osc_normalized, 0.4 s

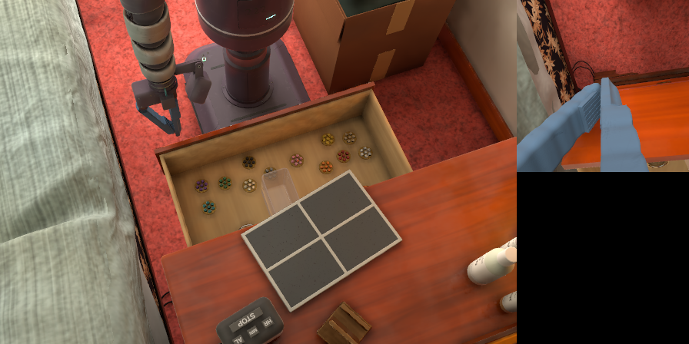R 357 -320 89, 18 -4 -98, 1 100 -4, 0. Camera 1045 -329 1364, -36 13 -92, 33 94 0

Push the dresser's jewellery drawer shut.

[0.011, -0.076, -0.223, 0.082, -0.060, 0.001, 0.99]
